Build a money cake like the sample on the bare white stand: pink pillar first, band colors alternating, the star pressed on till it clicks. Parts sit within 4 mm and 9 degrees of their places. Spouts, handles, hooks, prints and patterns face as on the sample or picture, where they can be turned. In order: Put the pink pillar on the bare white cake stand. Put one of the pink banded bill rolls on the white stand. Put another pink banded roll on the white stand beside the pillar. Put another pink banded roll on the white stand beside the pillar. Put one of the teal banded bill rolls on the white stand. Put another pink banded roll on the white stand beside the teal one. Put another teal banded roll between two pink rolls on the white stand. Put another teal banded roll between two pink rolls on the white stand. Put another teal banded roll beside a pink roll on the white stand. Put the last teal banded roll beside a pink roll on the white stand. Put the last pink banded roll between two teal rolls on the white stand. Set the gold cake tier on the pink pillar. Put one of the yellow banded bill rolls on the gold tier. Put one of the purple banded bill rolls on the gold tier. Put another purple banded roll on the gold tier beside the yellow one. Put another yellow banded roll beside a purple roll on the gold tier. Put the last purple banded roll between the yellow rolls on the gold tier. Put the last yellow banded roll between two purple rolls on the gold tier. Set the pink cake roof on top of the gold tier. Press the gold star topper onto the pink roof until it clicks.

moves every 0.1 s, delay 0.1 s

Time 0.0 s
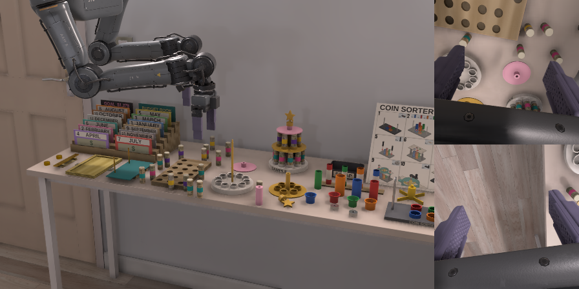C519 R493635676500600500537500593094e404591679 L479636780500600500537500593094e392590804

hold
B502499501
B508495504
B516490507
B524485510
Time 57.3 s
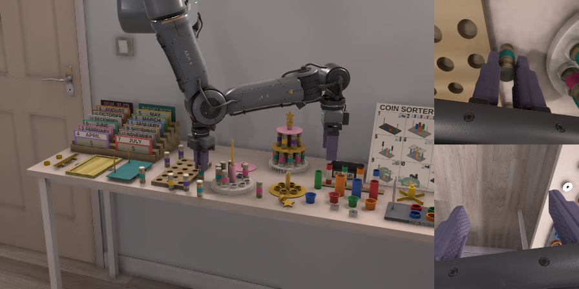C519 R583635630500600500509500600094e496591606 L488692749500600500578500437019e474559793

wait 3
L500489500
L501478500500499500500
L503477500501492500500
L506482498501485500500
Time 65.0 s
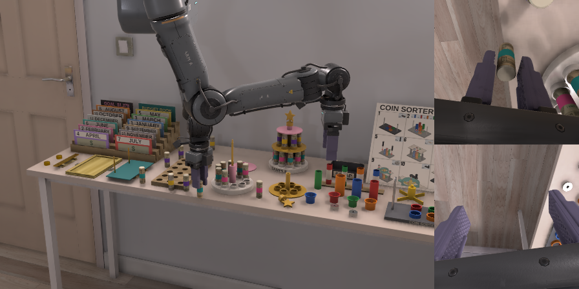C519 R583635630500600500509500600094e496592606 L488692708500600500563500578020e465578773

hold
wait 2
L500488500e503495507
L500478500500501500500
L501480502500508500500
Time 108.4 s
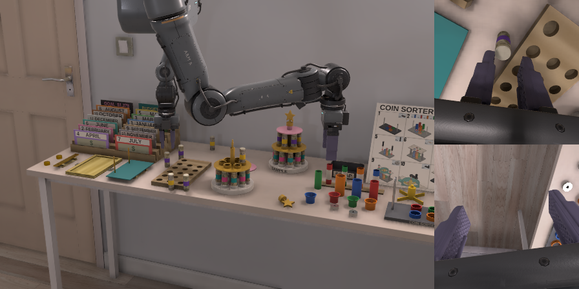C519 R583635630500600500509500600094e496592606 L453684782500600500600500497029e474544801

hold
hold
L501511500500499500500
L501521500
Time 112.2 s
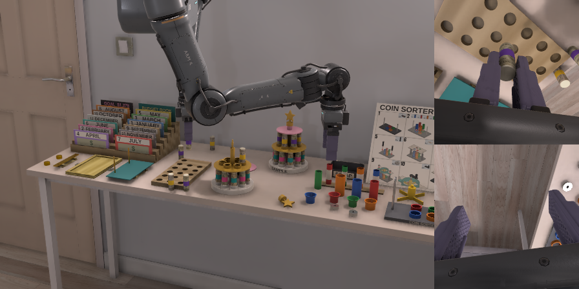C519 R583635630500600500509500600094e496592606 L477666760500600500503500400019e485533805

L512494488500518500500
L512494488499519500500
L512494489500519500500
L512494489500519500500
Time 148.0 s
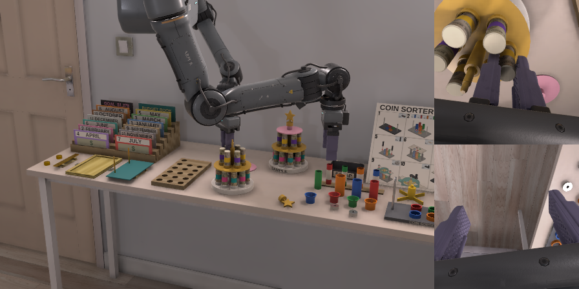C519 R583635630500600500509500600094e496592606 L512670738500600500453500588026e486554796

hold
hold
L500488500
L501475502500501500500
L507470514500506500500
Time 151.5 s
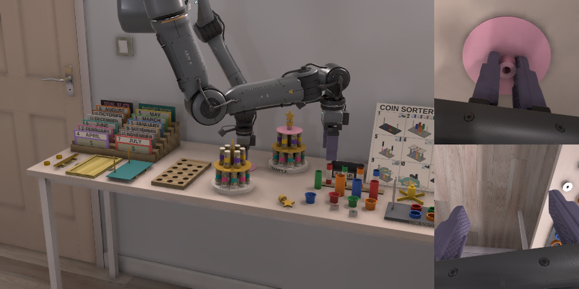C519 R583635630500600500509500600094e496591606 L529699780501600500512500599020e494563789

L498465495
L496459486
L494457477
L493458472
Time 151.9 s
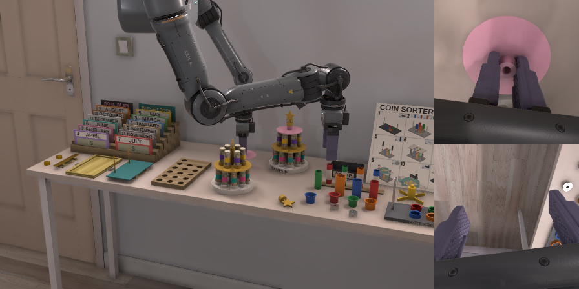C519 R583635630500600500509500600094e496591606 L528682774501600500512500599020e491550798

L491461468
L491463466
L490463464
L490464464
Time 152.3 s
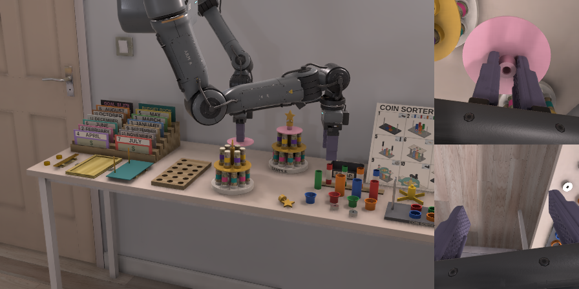C519 R583635630500600500509500600094e496591606 L524665759501600500512500599020e491541802

L490466463
L490469462e507500499
L489477460
L489488460
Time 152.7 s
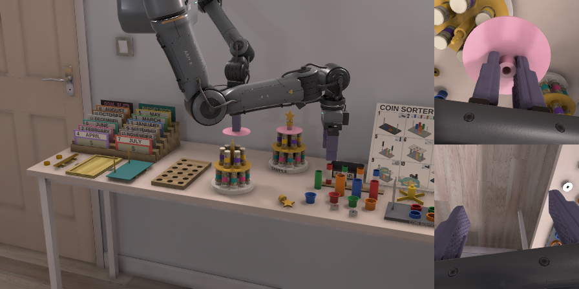C519 R583635630500600500509500600094e496592606 L519651742501600500512500599020e493541802

L490501465
L493510474
L496509486
hold
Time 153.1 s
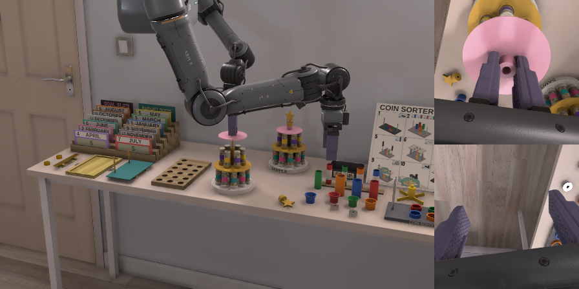C519 R583634630500600500509500600094e496592606 L516653730500600500512500599020e494551797

hold
hold
L500503501
L500505501
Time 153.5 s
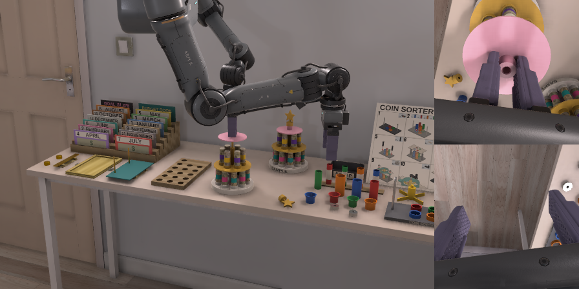C519 R583635630500600500509500600094e496592606 L517654731500600500512500599020e493551797

L500507500
L500510500
L500513500
L500515500
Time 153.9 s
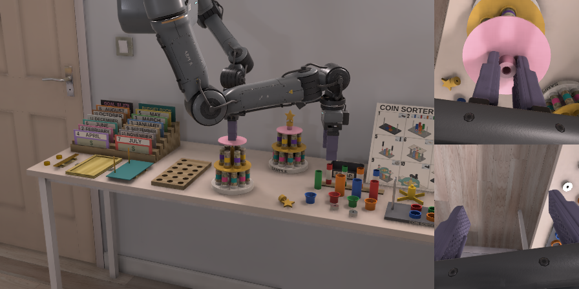C519 R583635630500600500509500600094e496592606 L517658731500600500512500599020e493553796

L500514500
L500511500500500500510
L500506500500500500509
hold
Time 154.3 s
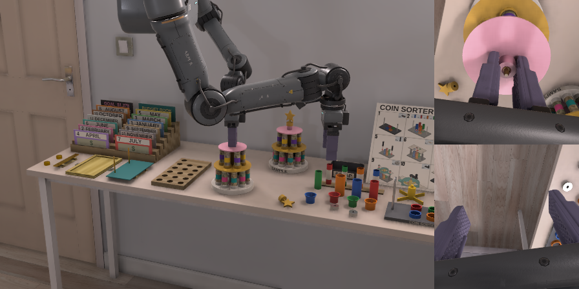C519 R583635630500600500509500600094e496592606 L517663731500600500512500599020e492556794

hold
hold
hold
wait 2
L500488500
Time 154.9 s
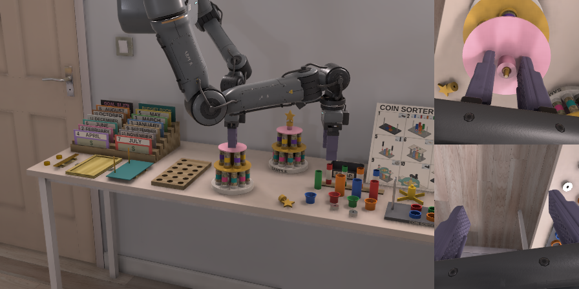C519 R583635630500600500509500600094e496592606 L517663731500600500512500599029e492556794

L503475500500501501511
L517473497502507502500
L532477493504514504500
L540490485505517505500e540524471
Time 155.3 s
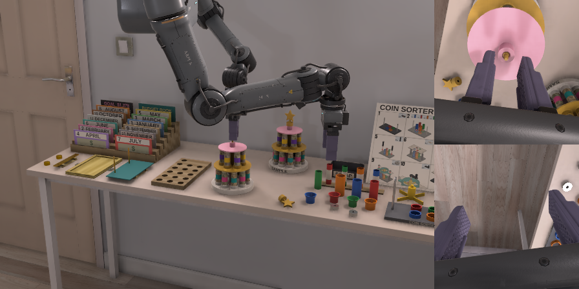C519 R583635630500600500509500600094e496592606 L521653730498600502519499598029e498557793

L541504478506518504500e551523461
L536517470506518504500e555520455
L530525466506518504500e553515450
L525529466506518503500e549510446
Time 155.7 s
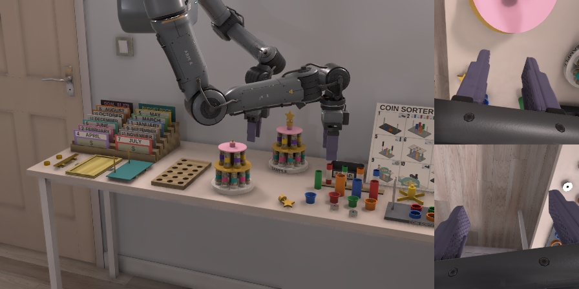C519 R583635630500600500509500600094e496592606 L538657720493599511545493589040e521565774

L523531465507517502500e545505443
L522532466507517501500e536506439
L523532466506518501500e523510438
L521534469506517501500
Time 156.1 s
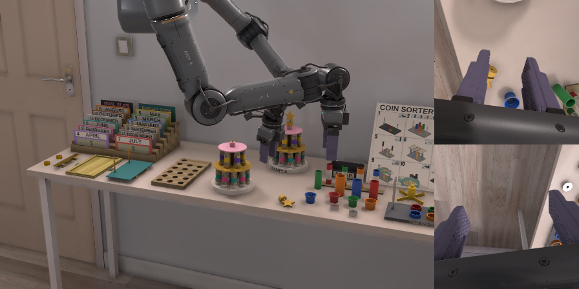C519 R583634630500600500509500600094e496591606 L549671705495597523568487572040e538569748

L519534473506516500500
L515532482505514500500
L510528492504510500500
L504517499503505499500
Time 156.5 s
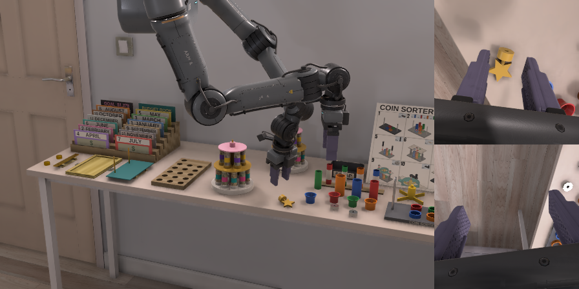C519 R583635630500600500509500600094e496591606 L557686694500595532583482553040e538573726

L501505500
hold
hold
hold
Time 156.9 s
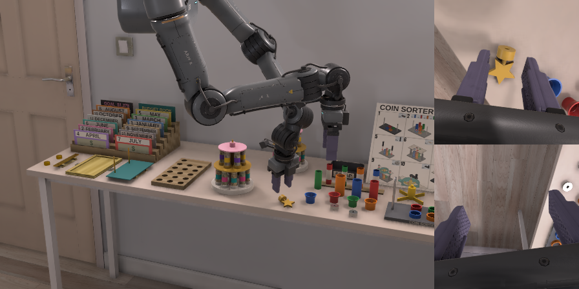C519 R583635630500600500509500600094e496591606 L558688694501594534584481551040e538574724

hold
L500509503
L500518506
L500522508
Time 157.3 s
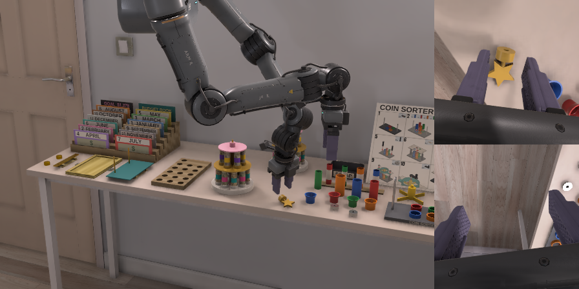C519 R583635630500600500509500600094e496591606 L557692696501594534584481551040e536575723

L501521508
L500516506
L500510503499500500476
L500505501
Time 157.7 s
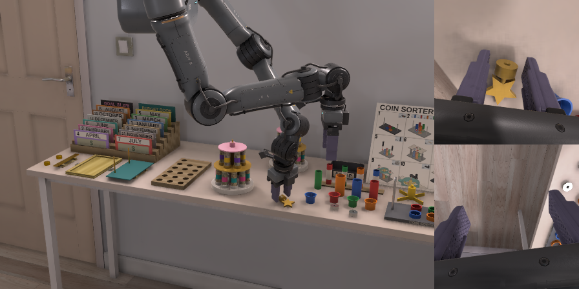C519 R583635630500600500509500600094e496591606 L558700698501594533584481551040e533577719

L500502501
hold
hold
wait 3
L500489500
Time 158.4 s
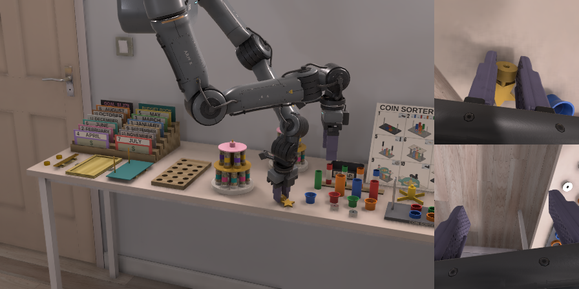C519 R583635630500600500509500600094e496591606 L558700699501594533584481551025e533577719

L500478500499501499500
L500477503495505498500
L497481505490509497500
L493483507487511496500
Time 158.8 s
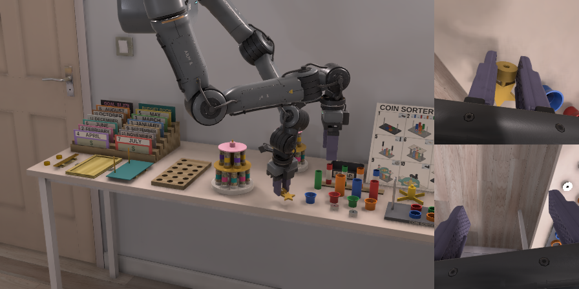C519 R583634630500600500509500600094e496591606 L557692699505596527586482547025e537573736

L491484507485512496500
L490484506485512496500
L490484507485512497500
L490484507484511498500
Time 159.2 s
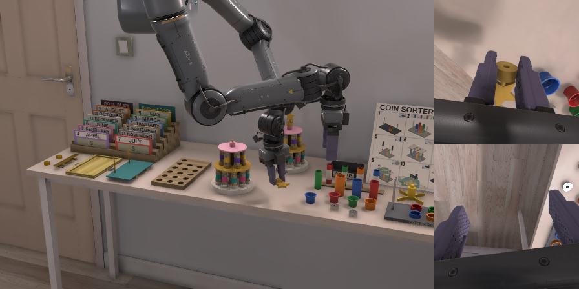C519 R583634630500600500509500600094e496591606 L553684702515599505593485535025e536564759

L490484507484511498500
L489484508484512498500
L489483508484511498500e487478534
L489483508484511499500
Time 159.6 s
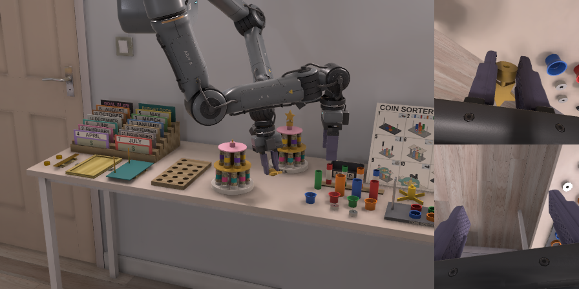C519 R583635630500600500509500600094e496591606 L548677706516596479597488521025e530554776

L488483508484511500500
L487483509484511501500
L487482509484511501500
L487482509484511501500
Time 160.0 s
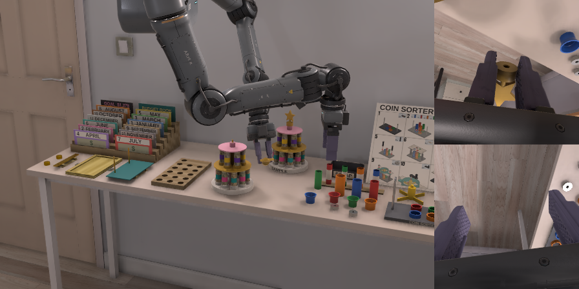C519 R583635630500600500509500600094e496591606 L543669709511588453599491507025e523546787

L487482510484511502500
L487483510484510503500
L486482510484510504500
L484482511485510505500
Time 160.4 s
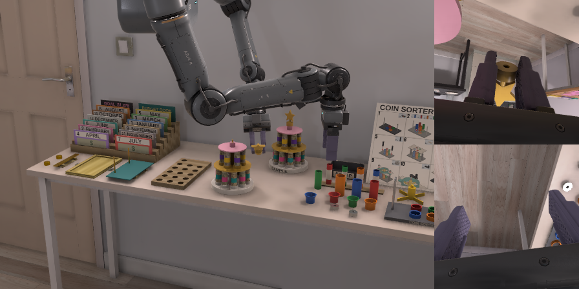C519 R583635630500600500509500600094e496591606 L537661713500574432600494493025e518542792

L484483512485510505500
L484484512484511505500
L484484512484511506500
L483486513485510506500
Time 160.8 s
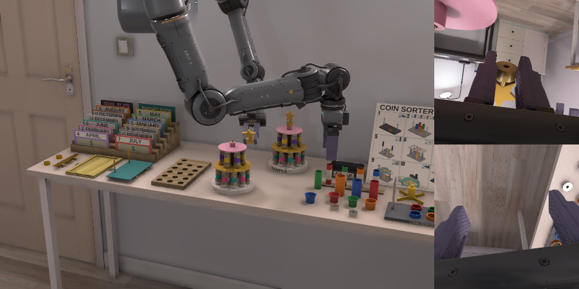C519 R583635630500600500509500600094e496591606 L530653719483555418597497478025e517540793

L482489515485510507500
L481494516485510508500
L482500516486510508500
L483507514487509509500
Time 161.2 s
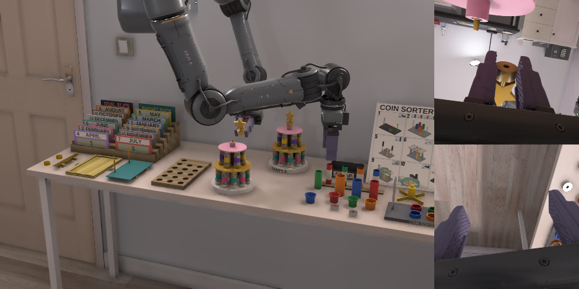C519 R583635630500600500509500600094e496591606 L522650726466533412593500464025e521546789

L487511511487509509500
L491512507489508507500
L495511503492506506500
L498506501496503504500
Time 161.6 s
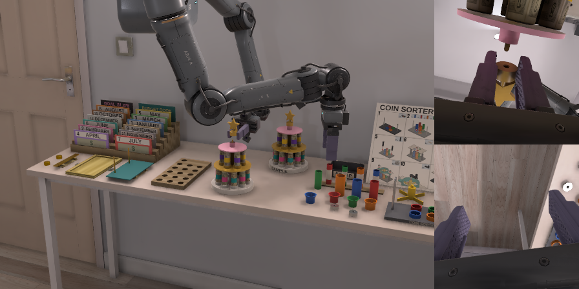C519 R583635630500600500509500600094e496591606 L517654730452512413588503452025e524561776

hold
hold
hold
L500503500
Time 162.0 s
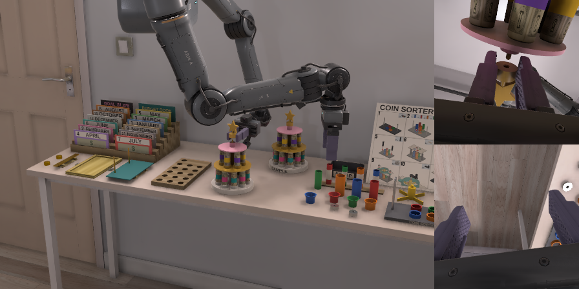C519 R583635630500600500509500600094e496591606 L516655730450509414587504450025e524562775

L500506501500499500500
L499508500
L499509500
L500508500
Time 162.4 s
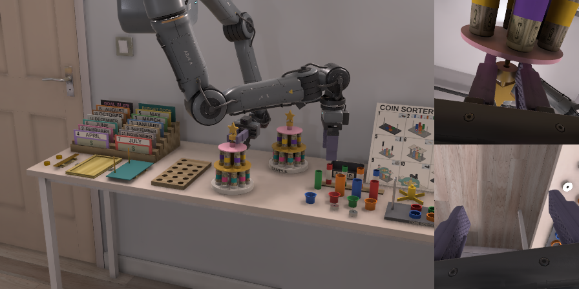C519 R583635630500600500509500600094e496591606 L516658730451509413587504451025e522565773

L500507500
L500506500
L500506500
L500508500501500499500
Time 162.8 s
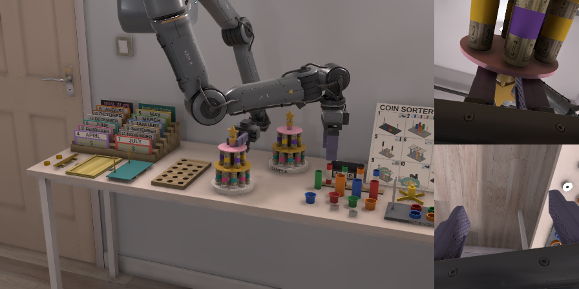C519 R583634630500600500509500600094e496591606 L516660730451508413587504451025e521568770

L500509500
hold
hold
L500506500
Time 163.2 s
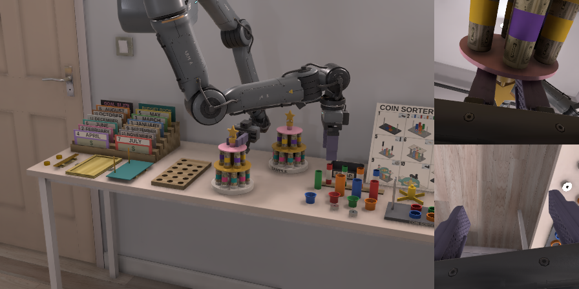C519 R583635630500600500509500600094e496591606 L516660730451506413587503451025e521569769

L500502500
L500501500
L500500500
hold
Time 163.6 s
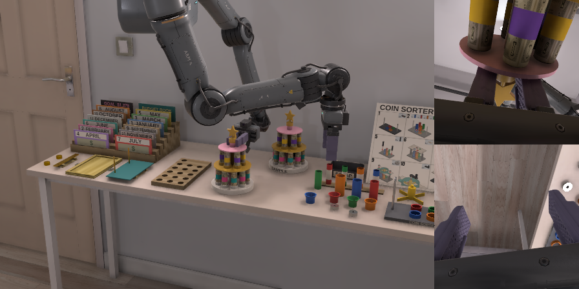C519 R583635630500600500509500600094e496592606 L516660730451508413587503451025e522567771

hold
L500500500501500501525
hold
hold
hold
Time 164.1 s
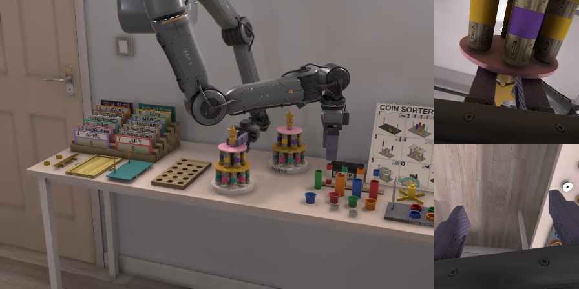C519 R583634630500600500509500600094e496591606 L516660730451509413587503451028e522567771

hold
hold
L501499502
L507494512
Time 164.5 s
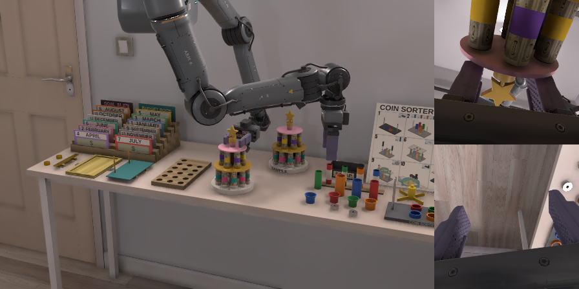C519 R583634630500600500509500600094e496591606 L516660730451509413587504451050e522567771

L514489523
L519482531
L520476533
L519472532
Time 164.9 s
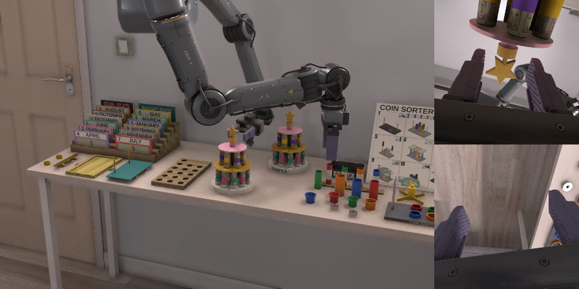C519 R583635630500600500509500600094e496591606 L522653741451509413587504451050e524562775

L516472528
L513475522
L510479516
L505488509
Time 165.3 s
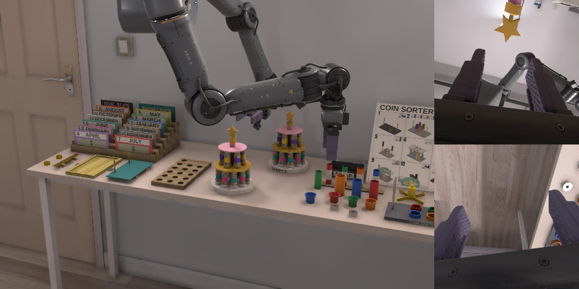C519 R583635630500600500509500600094e496591606 L529642753451509413587504451050e526553781

hold
hold
hold
hold
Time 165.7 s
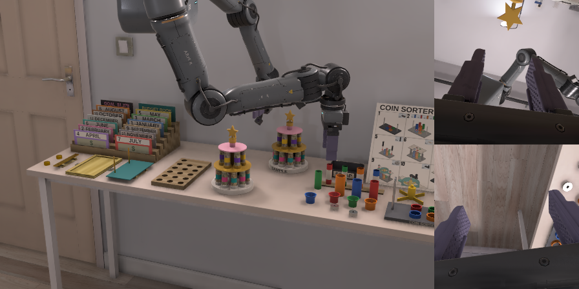C519 R583635630500600500509500600094e496591606 L530640754451509413587504451050e526552781

hold
hold
hold
hold
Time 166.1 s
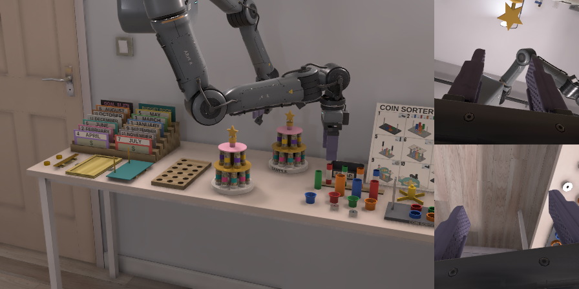C519 R583635630500600500509500600094e496591606 L530640754451509413587504451050e526552781

hold
hold
hold
hold
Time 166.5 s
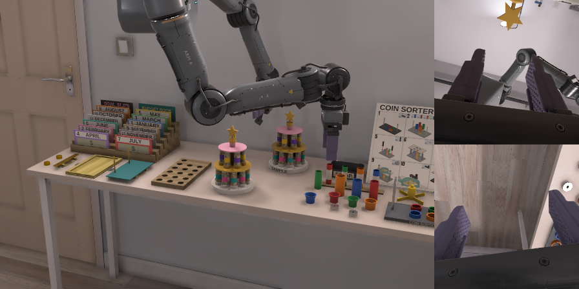C519 R583635630500600500509500600094e496591606 L530640754451509413587504451050e526552781

done
